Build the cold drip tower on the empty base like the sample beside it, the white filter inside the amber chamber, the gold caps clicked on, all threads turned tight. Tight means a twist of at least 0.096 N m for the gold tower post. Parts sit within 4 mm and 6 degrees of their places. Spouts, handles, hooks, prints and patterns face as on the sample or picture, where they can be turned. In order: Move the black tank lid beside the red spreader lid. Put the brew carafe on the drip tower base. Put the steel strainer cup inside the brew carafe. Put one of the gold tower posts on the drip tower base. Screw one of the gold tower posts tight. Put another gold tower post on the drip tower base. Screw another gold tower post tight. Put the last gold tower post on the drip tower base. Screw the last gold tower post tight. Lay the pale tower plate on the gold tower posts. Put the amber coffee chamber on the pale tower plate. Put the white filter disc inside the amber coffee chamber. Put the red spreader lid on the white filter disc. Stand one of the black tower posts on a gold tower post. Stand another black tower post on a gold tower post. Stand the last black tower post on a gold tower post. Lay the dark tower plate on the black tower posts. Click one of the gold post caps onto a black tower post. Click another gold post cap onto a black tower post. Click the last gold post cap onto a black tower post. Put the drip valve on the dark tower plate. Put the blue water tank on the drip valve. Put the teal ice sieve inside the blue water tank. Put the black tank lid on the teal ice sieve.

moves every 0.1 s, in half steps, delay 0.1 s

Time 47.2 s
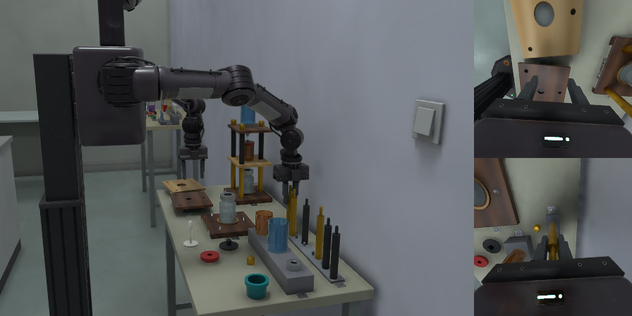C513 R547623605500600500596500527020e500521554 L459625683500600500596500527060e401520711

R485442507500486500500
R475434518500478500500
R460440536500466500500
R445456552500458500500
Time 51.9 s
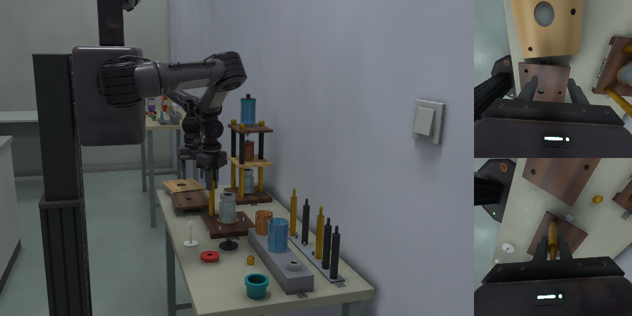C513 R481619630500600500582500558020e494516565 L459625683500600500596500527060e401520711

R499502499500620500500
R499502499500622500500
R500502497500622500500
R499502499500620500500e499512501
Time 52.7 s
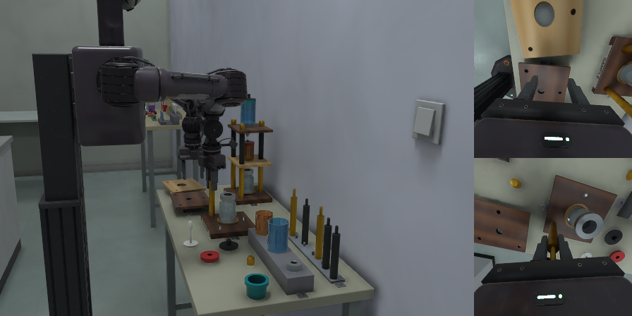C513 R481620630500600500538500407020e496525563 L459625683500600500596500527060e401520711

R499502499500620500500e497494506
R499502499500620500500e499504501
R499502499500620500500e497502506
R499502499500620500500e497494506 Le500500500
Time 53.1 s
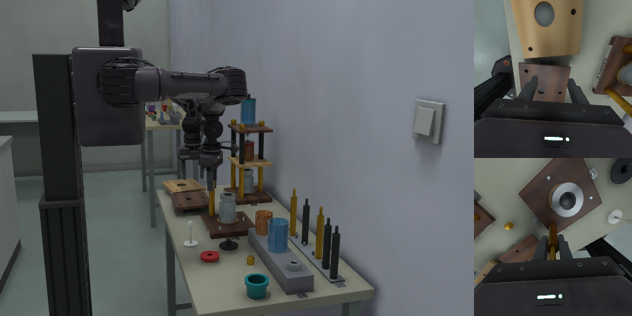C513 R481620630500600500441500419020e496523563 L459625683500600500596500527060e401520711

R499502499500620500500e499508501
R499502499500620500500
R499502499500620500500e500516494
R499502499500618500500e497500506
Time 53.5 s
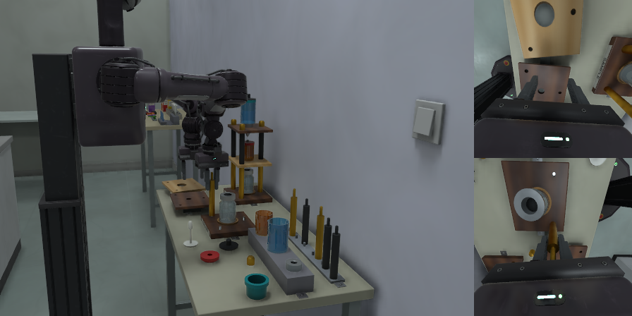C513 R481620630500600500401500486020e496526562 L459625683500600500596500527060e401521711

R499502499500618500500e499500501
R499502499500618500500
R499502499500610500500
R499502499500570500500
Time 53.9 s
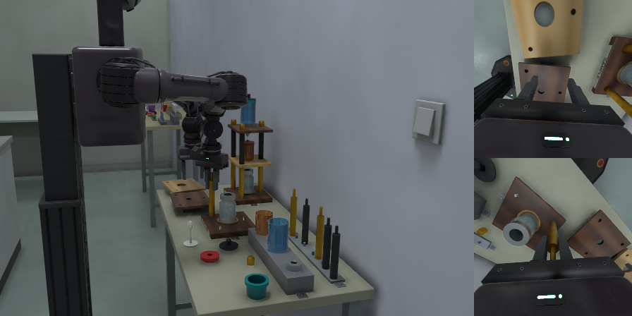C513 R481620630500600500425500566020e496529562 L459625683500600500596500527060e401521711

hold
R499502499500504500500
hold
hold
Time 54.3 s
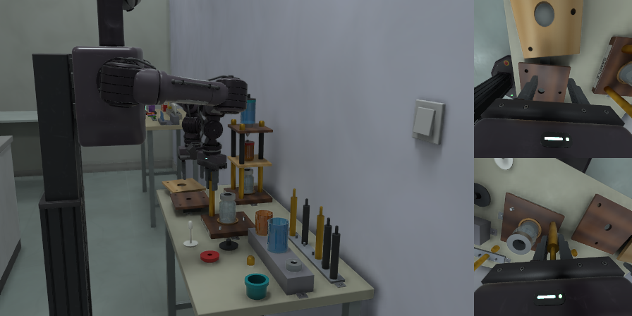C513 R481620630500600500434500575020e496530561 L459625683500600500596500527060e401521711

R499498499500500500500
hold
hold
hold
R499498499500500500500
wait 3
R499498499500500500510
R499498499500500500508
hold
hold
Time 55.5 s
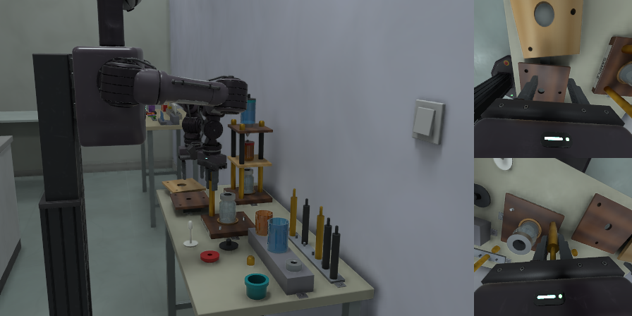C513 R481620630500600500434500575021e496530561 L459625683500600500596500527060e401521711

hold
hold
hold
R498500496500466500500e499472507
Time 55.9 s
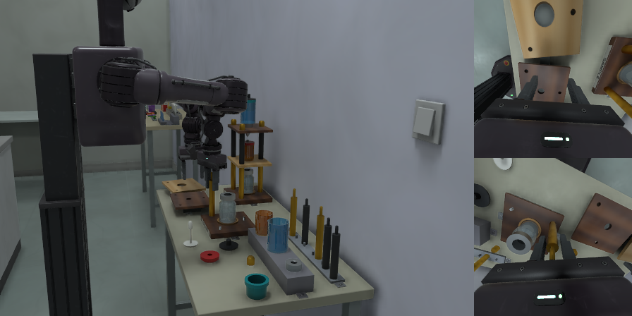C513 R481620630500600500434500575028e496530561 L459625683500600500596500527060e401521711

R498502496500418500500e496454516
R500500497500390500500
R499500499500382500500
R500500497500382500500
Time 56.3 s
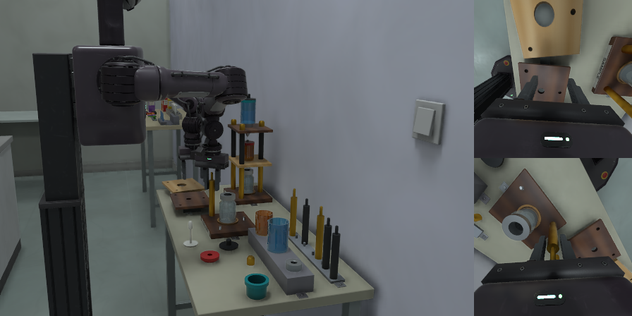C513 R481620630500600499401500511028e495521564 L459625683500600500596500527060e401520711

R498498496501382501500
R497498497501382501500
R499498499501382499500
R499498499501382499500e482460522
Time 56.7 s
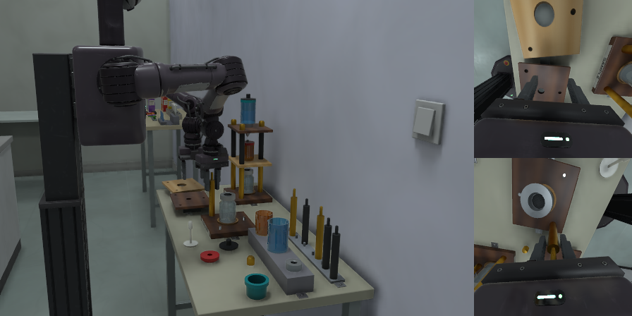C513 R481620630500600500430500429028e494514566 L459625683500600500596500527060e401520711

R497498497500382500500e486468515
R500498497500382500500e494490506
R500498497500382500500e497502506
R500498497500382500500e499506504
